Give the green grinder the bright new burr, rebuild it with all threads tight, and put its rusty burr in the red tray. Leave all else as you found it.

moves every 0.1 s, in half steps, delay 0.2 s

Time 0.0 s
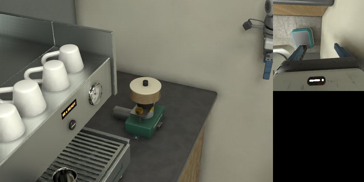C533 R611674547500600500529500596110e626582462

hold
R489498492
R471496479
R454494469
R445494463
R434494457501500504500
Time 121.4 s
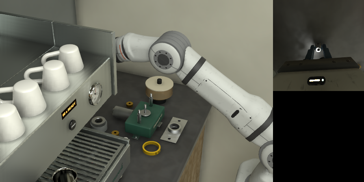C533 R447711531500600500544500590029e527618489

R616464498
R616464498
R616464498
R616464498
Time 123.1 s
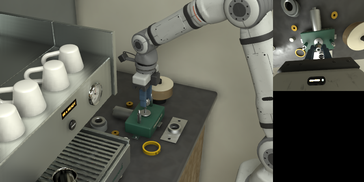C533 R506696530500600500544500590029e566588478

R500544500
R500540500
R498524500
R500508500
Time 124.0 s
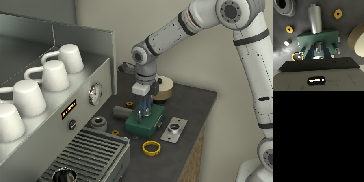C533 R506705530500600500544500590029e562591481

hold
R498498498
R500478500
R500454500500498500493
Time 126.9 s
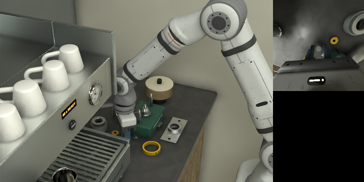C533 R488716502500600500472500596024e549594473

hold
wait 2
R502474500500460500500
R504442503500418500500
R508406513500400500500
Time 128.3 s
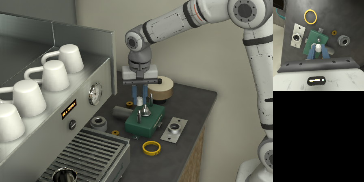C533 R504690526500600499404499473020e567587476

R503510505502478500500
hold
R500498498500500500500
hold
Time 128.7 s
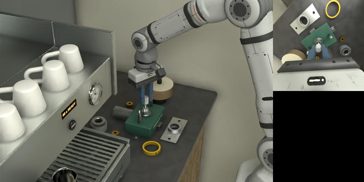C533 R506694530500600500419500441020e566588477

hold
R500504498
R500508500
R500518500
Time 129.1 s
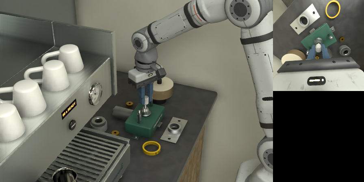C533 R506694530500600500419500441020e566588478

R500524500500508500500
R500518500500550500500
R500506500500594500500
R500502500500616500500
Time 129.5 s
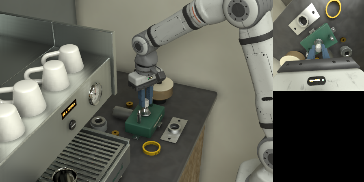C533 R506697530500600500418500443020e565588479

R500502500500622500500
R502502502500622500500
R502502502500622500500
R502502502500622500500
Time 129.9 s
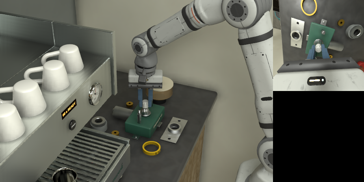C533 R506698530500600500401500517020e565589479

R504502503500622500500
R504502503502622498500
R504502501500622498500
R504502501500622500500
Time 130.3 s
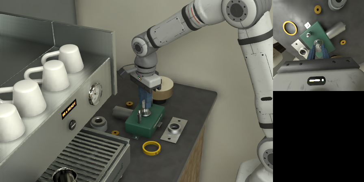C533 R506698530500600500461500592020e565589479

R504502501500622500500
R506502501500622500500
R506502499500622498500
R504502499500622498500
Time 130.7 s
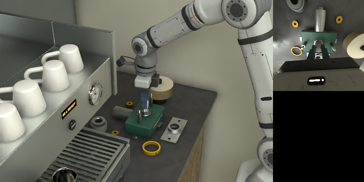C533 R506698530500600500548500588020e565589479

R504502499500622500500
R504502499500622500500
R505502497500624498500
R505502497500624500500
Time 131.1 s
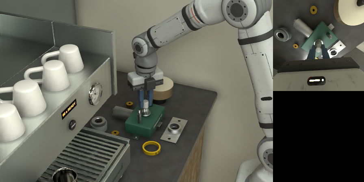C533 R506698530499600500598501518020e565589479

R505502497500622500500
R503502496500622500500
R503502496500622500500
R503502496500622500500
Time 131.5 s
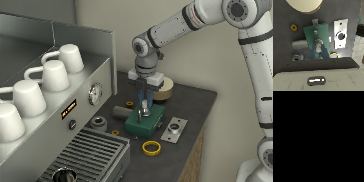C533 R506698530500600500575501434020e565589479

R501502496500622500500
R500502498500622500500
R500502498500614500500
R500502498500572500500
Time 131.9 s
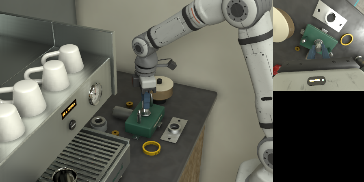C533 R506698530500600500495500400020e565589479

R500502498500528500500
hold
hold
R500502498500494500510
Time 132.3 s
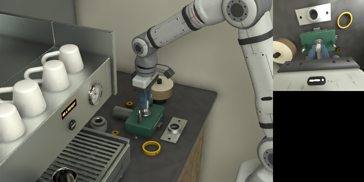C533 R506698530500600500453500412020e565589479

R500502500500480500500
R502502500500442500500
R500500500500404500500
R500498500500386500500
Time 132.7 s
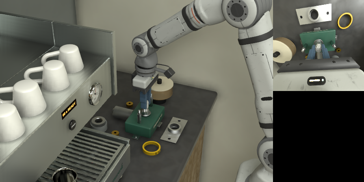C533 R506698530500600500464500407029e565589479

R500498500500382500500
R500500500500380500500
R500500500500380500500
R500500500500382500500
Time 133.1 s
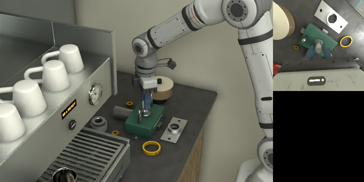C533 R506698530500600500545500411030e565589479

R500500500498382500500
R502500500498382500500
R500500500500382500500
R500498500500380500500
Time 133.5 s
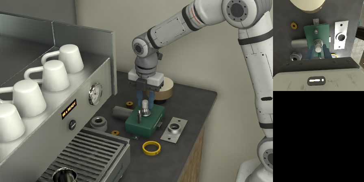C533 R506698530500600500594500467030e565589479

R500498500500380500500
R500500500500382500500
R500500500500382500500
R500500498500382500500
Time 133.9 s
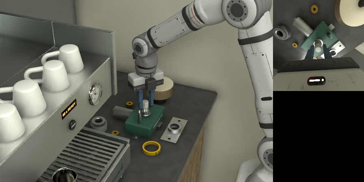C533 R506698530500600500585500552030e565589479

R500500500500382500500
R500500500500380500500
R500500500500380500500
R500500500500382500500
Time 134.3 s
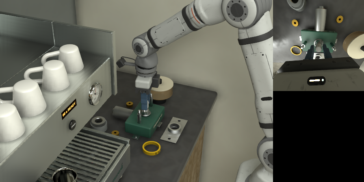C533 R506698530500600500504500600030e565589479

R500500500500382500500
R500500500500380500500
R500498500500380500500
R500498500500382500500
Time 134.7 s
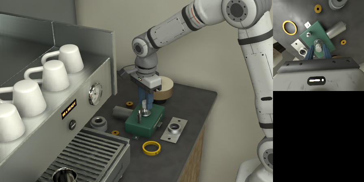C533 R506699530500600500433500574030e565589479

R500500500500382500500
R502500500500382500500
R502500500500388500481
R500500500500424500500
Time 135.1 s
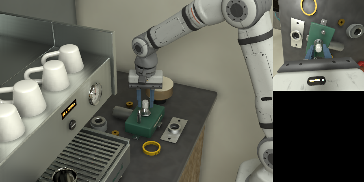C533 R506698530500600500401500484030e565589479

R500500500500472500500
R502500500500538500500
R502500500500592500500
R502500500500618500500
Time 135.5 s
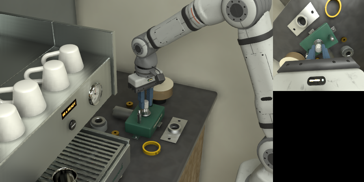C533 R506698530500600500417500444021e565589479

R502500500500624500500
R502500500500624500500
R502500500500622500500
R504500501500622500500
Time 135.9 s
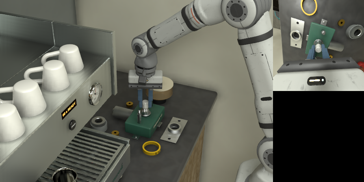C533 R506698530500600500401500516021e565589479

R504500501500624500500
R504500501500624500500
R504500501500624498500
R504500499500622498500
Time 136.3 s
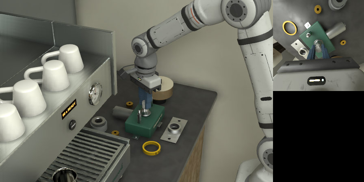C533 R506699530500600500461500592021e565589479

R504500499500622500500
R504500499500624498500
R504500499500624498500
R504500499500624500500
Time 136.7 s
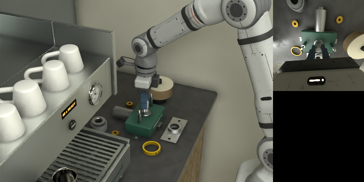C533 R506699530499600500547501588021e565589479

R504500499500624498500
R502500498500622498500
R502500498500622500500
R502500498500622500500
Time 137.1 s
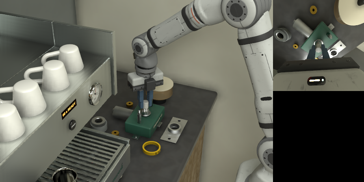C533 R506699530500600500596500528021e565589479

R502500498500624498500
R502500498500624500500
R502500498500622500500
R502500498500620500500
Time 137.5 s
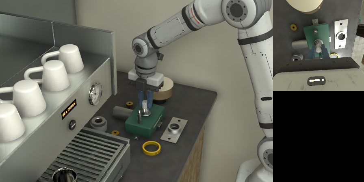C533 R506699530500600500575500433021e565589479

R500500498500620500500
R500500498500622500500
R500500498500614500500
R500500500500572500500
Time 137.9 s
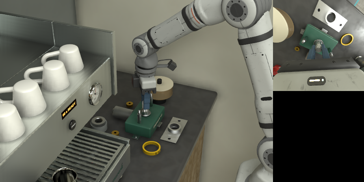C533 R506699530500600500506500400021e565589479

hold
hold
hold
R502500500500494500510
